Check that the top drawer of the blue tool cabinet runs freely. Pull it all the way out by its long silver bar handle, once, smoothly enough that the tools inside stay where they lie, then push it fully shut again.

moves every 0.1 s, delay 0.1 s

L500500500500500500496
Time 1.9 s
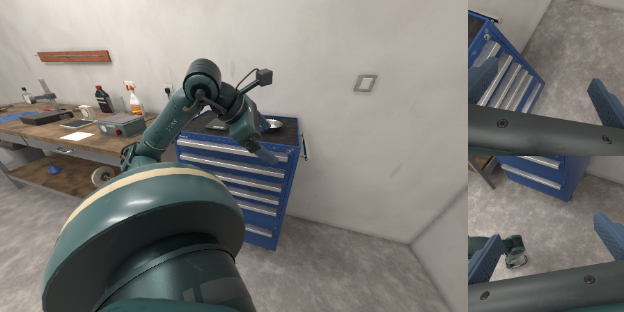C530 R590563260475566571594499534110e600571161 L525543343569567527501536407110e435558344

L498501502498499498500
L494503505495497495494
L486507510492494491500
L480511515489492489496
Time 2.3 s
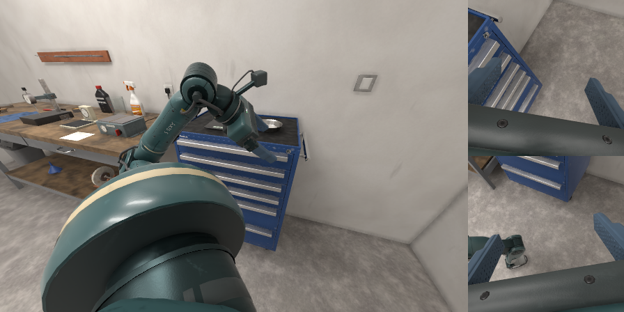C530 R590563260475566571594499534110e600571161 L522544345572564526507530405103e432564340

L475514519488491487500
L474514521488491487496
L473514521488491487500
L473514521488491487496e496534463
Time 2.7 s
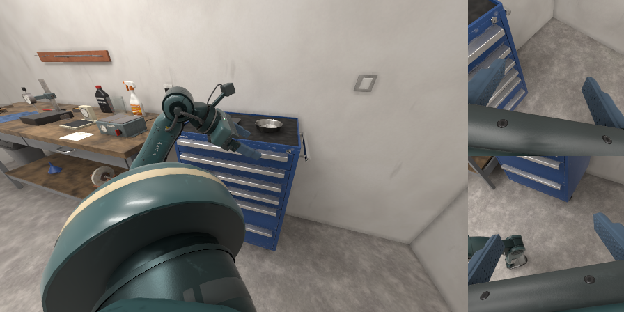C530 R590563260475566571594499534110e600571161 L511550353580554525524510403095e429583325

L473515522487491487500
L472515523487491487496
L473514523488492487500
L473514523488492488497
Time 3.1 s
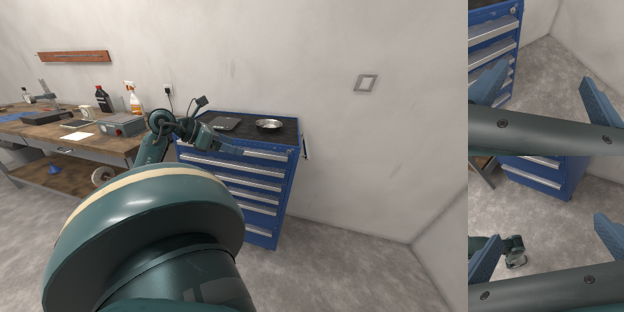C530 R590563260475566571594499534110e600571161 L500556363586543527535487407087e430594311

L473514524488491488500
L473514524488491487496
L473514524488491487500
L473514525487491487496
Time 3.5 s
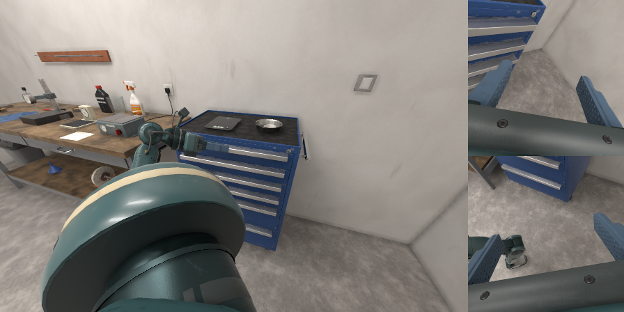C530 R590563260475566571594499534110e600571161 L488563372590532531541464416080e432600305

L472514525487491487500
L473514525488491487496
L473514526488491487500
L473515527488491487496
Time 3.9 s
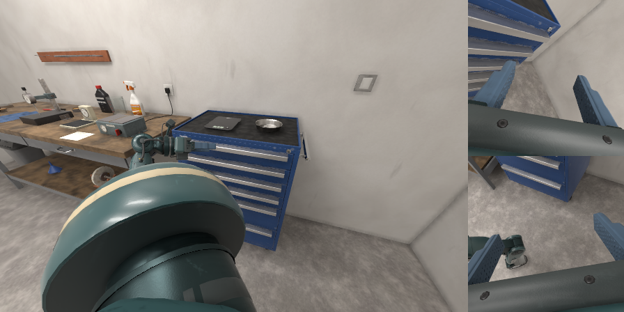C530 R590563260475566571594499534110e600571161 L477569383590521538542442430072e435603303

L473515527488491487500
L474514527487491487497
L475514528487491488500
L474515529488491488496
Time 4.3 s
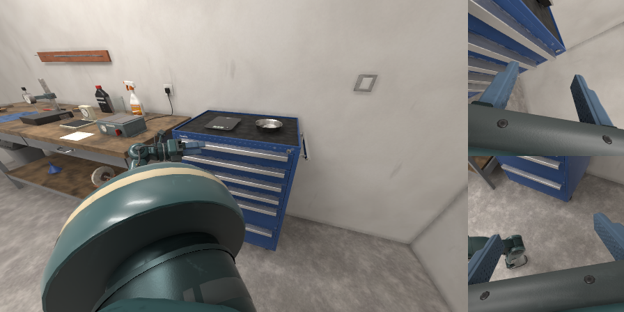C530 R590563260475566571594499534110e600571161 L466575394588512546537423448065e436603304

L474515529488491487500
L475514529488491487496e505498512
L476514530487491487500e505496514
L477515531487491487496
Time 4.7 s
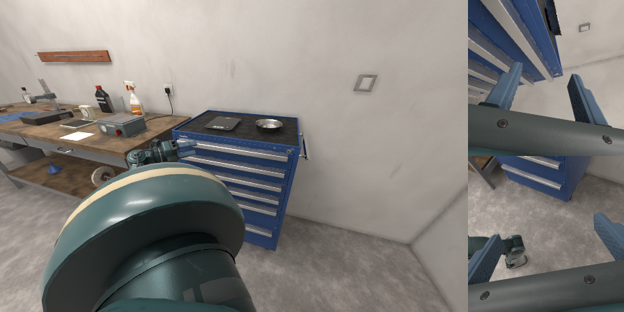C530 R590563260475566571594499534110e600571161 L456582406583505555527410467057e437602309

L477515532488491487500
L478515533488491487500
L480513533487491487500
L483512531487491487500
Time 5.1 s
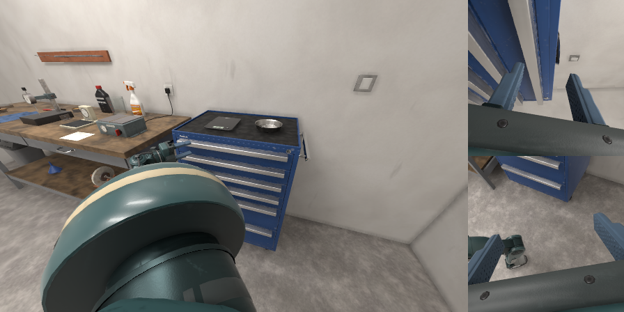C530 R590563260475566571594499534110e600572161 L447588419576501565512402487053e438598317

L487510525489492489500
L492507518492493492500
L496503510495496495500
hold
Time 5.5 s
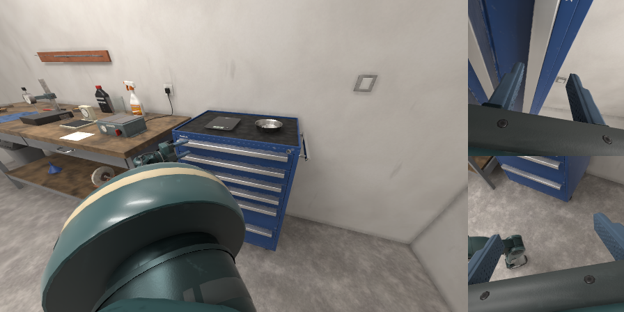C530 R590563260475566571594499534110e600572161 L443591427570500572500400499053e438596321

hold
L500500500
L502503506
L504506515
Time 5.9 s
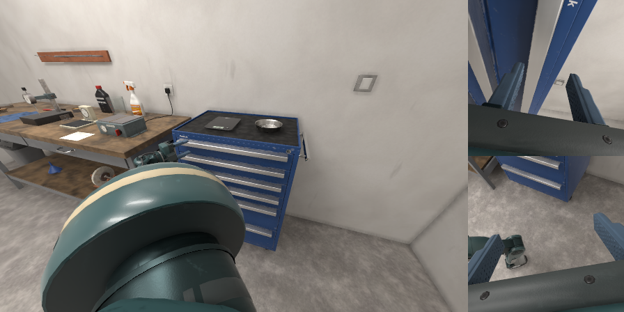C530 R590563260475566571594499534110e600572161 L443592428570500572500400500053e438595322

L507508523
L508507527
L508505525
L506502519499500500496
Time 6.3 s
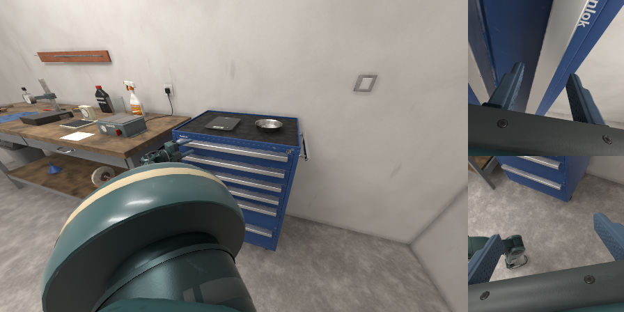C530 R590563260475566571594499534110e600572161 L446594438570500571500400500053e441588331

L503501512
L502500506500499500460
L501500503500499500460
L500501501500500500460
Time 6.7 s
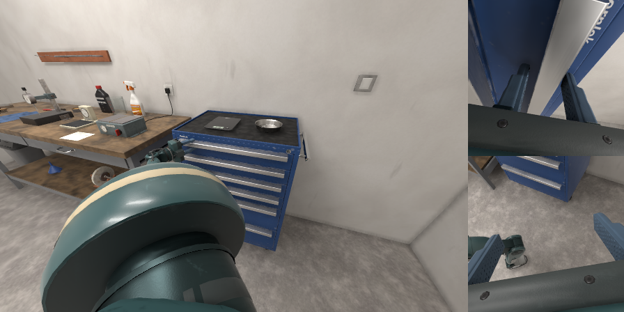C530 R590563260475566571594499534110e600571161 L447595441570500572500400500031e442585335

hold
hold
hold
hold
L499502498
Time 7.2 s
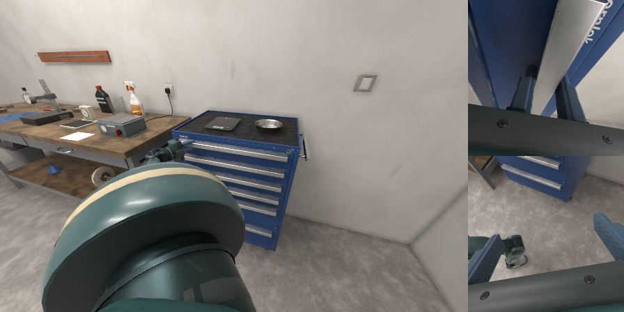C530 R590563260475566571594499534110e600572161 L447594441570500572500400500024e442584335

L499502496
L497502491
L495502485
L493502476
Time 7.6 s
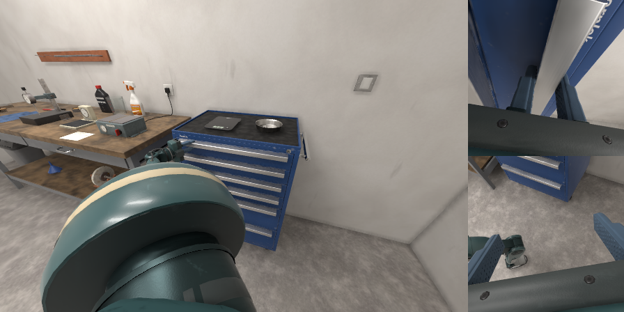C530 R590563260475566571594499534110e600571160 L447594439570500572501400500024e441587332

L489502465
L487502455
L485502450
L485502446
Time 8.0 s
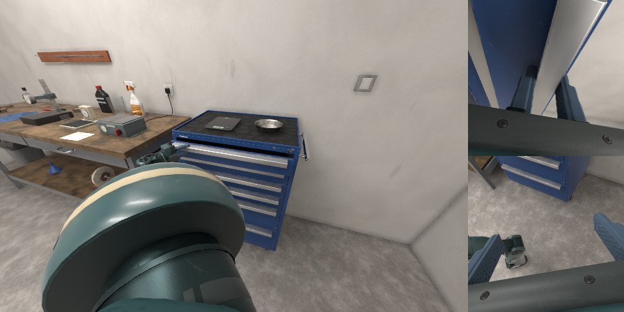C530 R590563260475566571594499534110e600571161 L442594424569500572501400500024e437597317

L484502444500501499500
L485503444
L485503445
L486503445
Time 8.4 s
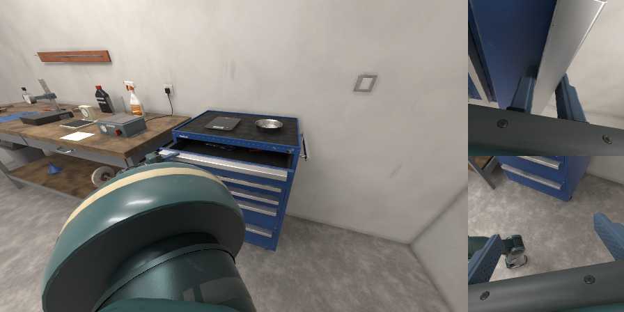C530 R590563260475566571594499534110e600572161 L435594403569500572500400500024e434604299

L486503445500501500500
L486503445
L487503444499502500500
L487503445
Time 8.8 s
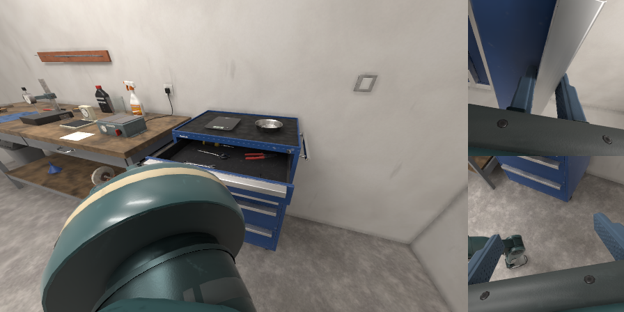C530 R590563260475566571594499534110e600572161 L428594381569500573500400500024e434605281

L487503445498503501500
L488502449497504501500
L489502455497504501500
L492501465497503501500
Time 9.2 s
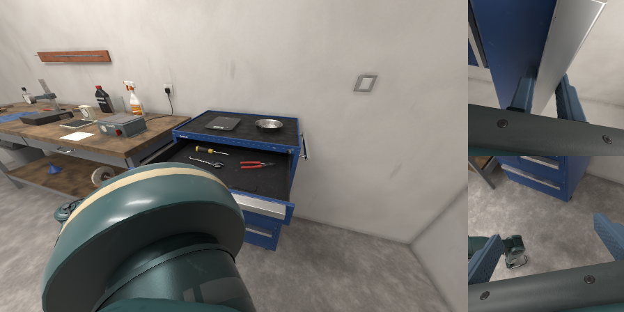C530 R590563260475566571594499534110e600572161 L421594361570501571500400502024e433604268

L494501473
L496500481
L498500485
L499500489
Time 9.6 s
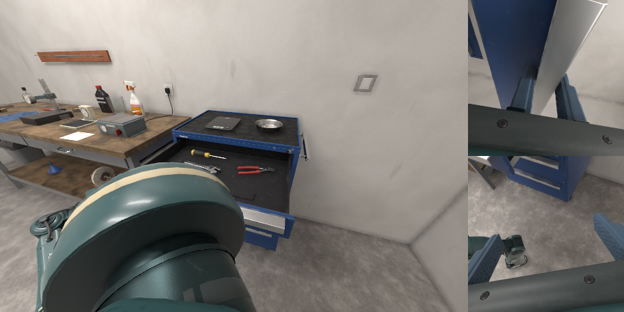C530 R590563260475566571594499534110e600571161 L419594353571502571500400502024e433602262

L499500491499502500500
L500500493
hold
hold
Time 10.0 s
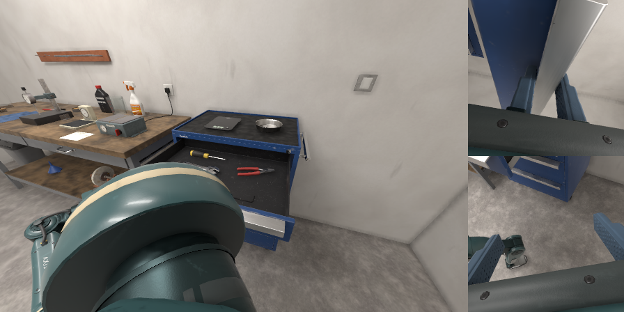C530 R590563260475566571594499534110e600571160 L418594352571501571500400502024e433602262

L501500496
L503500501
L505500510
L510500523
L514500537
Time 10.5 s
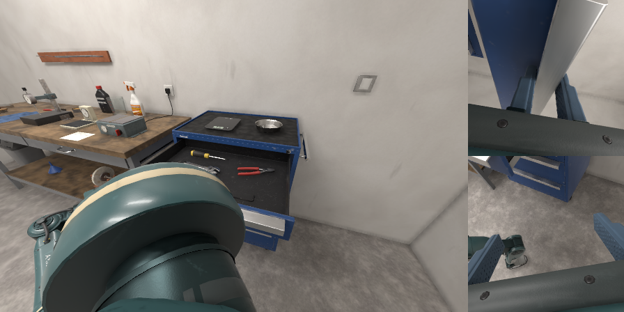C530 R590563260475566571594499534110e600572161 L419594356571501570500400502024e433602265

L517500547499501500500
L519500553
L520500556
L520500556
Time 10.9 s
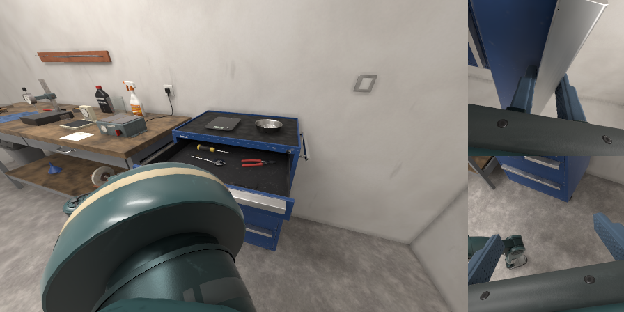C530 R590563260475566571594499534110e600572161 L426594376571502570501400502024e431603277

L519500555
L519500555
L519501555
L519501555
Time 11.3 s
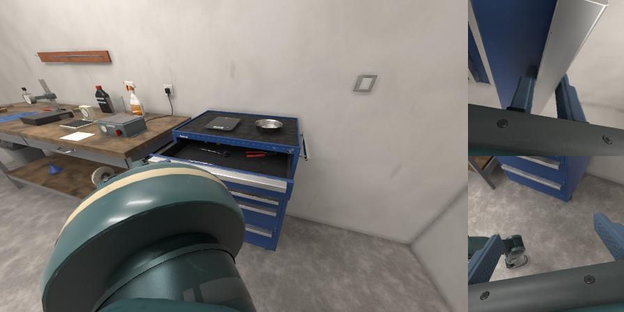C530 R590563260475566571594499534110e600572161 L433594398572502570501400502024e430601294

L519501555499500499500
L519501556
L519501556
L518501555
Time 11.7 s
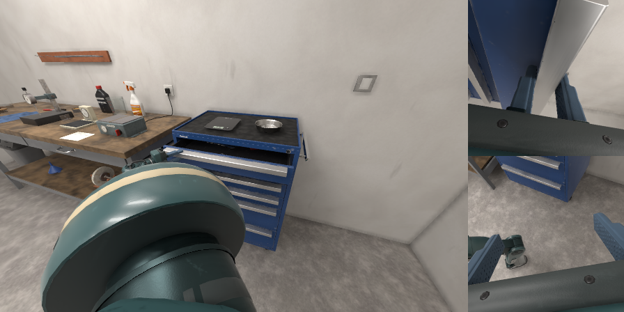C530 R590563260475566571594499534110e600572161 L440594420572502569501400501024e432595314

L516501548
L514501540
L510501529
L508501522499499499500
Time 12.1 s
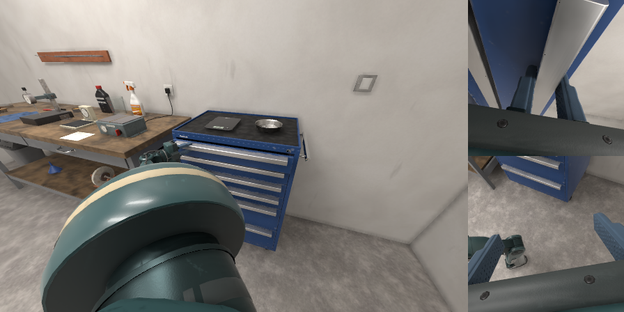C530 R590563260475566571594499534110e600572161 L446595436572502569502400502024e437586330

L506501516
L505501512
L503501507
L502501504
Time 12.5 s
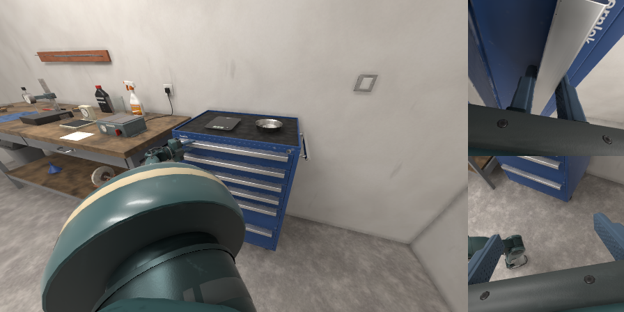C530 R590563260475566571594499534110e600572161 L447595441572502570502400502024e439581336

hold
hold
L502501504499500499529
hold
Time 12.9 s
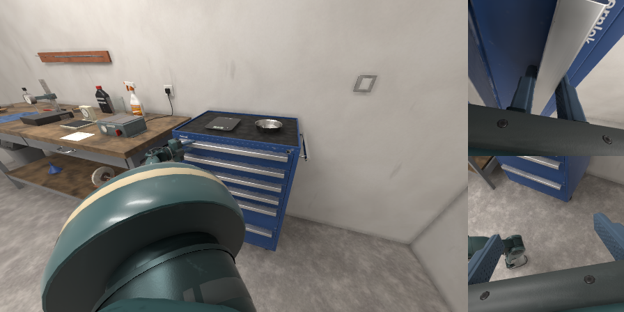C530 R590563260475566571594499534110e600572161 L447595441572503570502400502029e439581336

L501500502
L499499498
L498500497500500499508
hold
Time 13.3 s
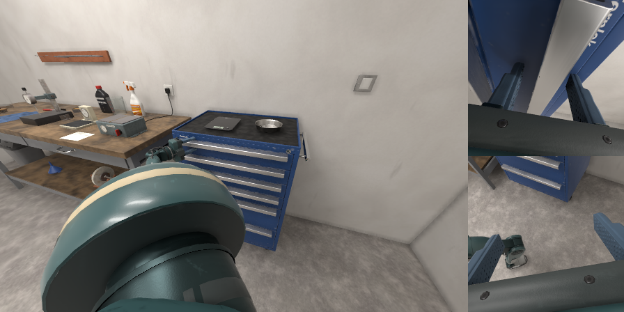C530 R590563260475566571594499534110e600571161 L447595441572502570501400503055e439581336

L498500497500500500509
L495499492
L491500485500500500516
L486500476
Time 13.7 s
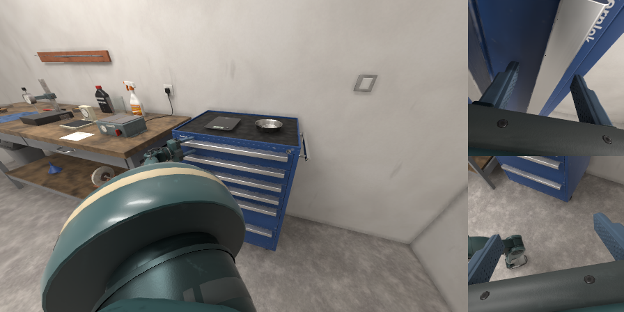C530 R590563260475566571594499534110e600571161 L445595438572502570501400503073e437584332

L480500467500500500522
L476499459
L474499456500500500522
L475499459
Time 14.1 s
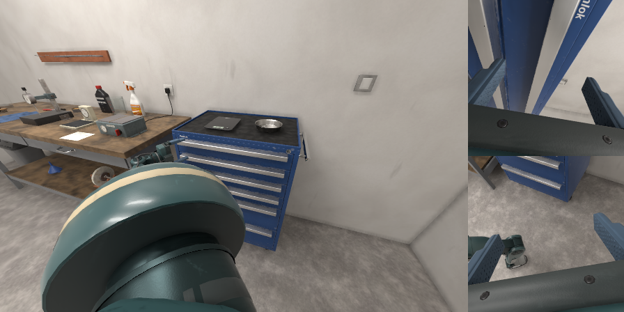C530 R590563260475566571594499534110e600571161 L436594423571502570501400503103e430591317

L479500464e491509472
L485500474e495507481
L491500484e497504489
L496500493
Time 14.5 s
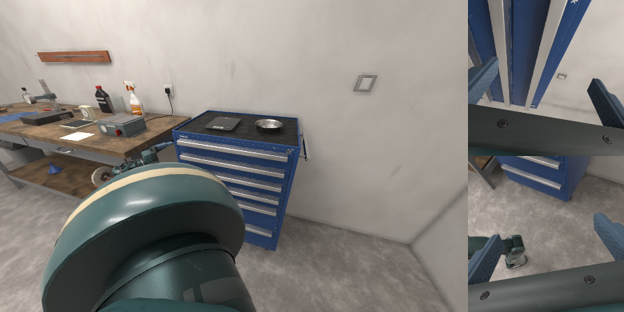C530 R590563260475566571594499534110e600571161 L429594411571502570500400503110e427594308

hold
L500500500
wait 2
L500500500500500501500
hold
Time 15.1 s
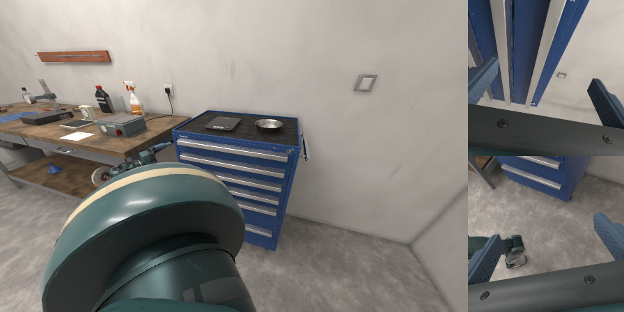C530 R590563260475566571594499534110e600571161 L429594411571502570501400503110e427594307

hold
hold
hold
hold
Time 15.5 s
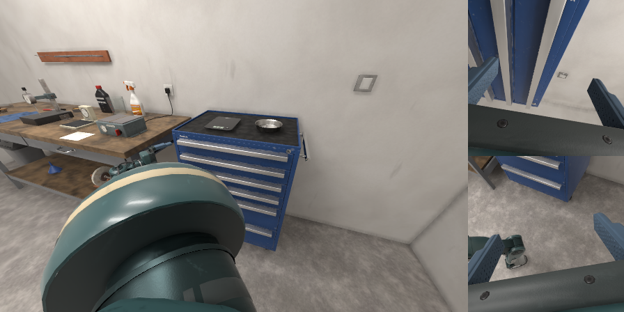C530 R590563260475566571594499534110e600571161 L429594411571503570501400503110e427594307

hold
hold
hold
hold
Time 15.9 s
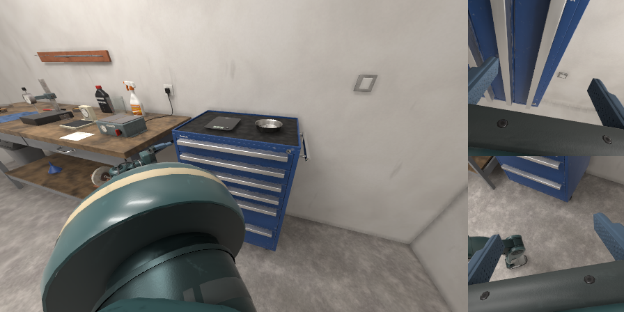C530 R590563260475566571594499534110e600571161 L429594411571503570501400503110e427594307

done
